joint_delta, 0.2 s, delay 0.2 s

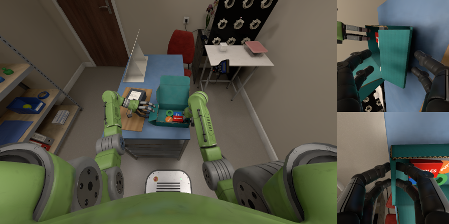R joints -10 -32 77 65 41 -124 -34, 475 -140 906, 17 -1 -98, 6 100 0, 3, tips 18 -8 145, 18 10 146, -18 10 145, -18 -9 146. L joints 17 3 49 41 112 -141 -46, 517 125 922, -6 -85 -53, 5 52 -85, 80, tips 19 48 147, 18 -48 147, -18 -47 147, -18 48 147. Torso joints 734. Base. Head 0 57. Camera 103 1 1567, 54 0 -84, 0 -100 0

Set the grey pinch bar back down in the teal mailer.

R499498493494487522489497t500529480i501455466m500457467r500542469 L486491495506472535477491t500495500i500507500m500506500r500494500 T505 B500500500
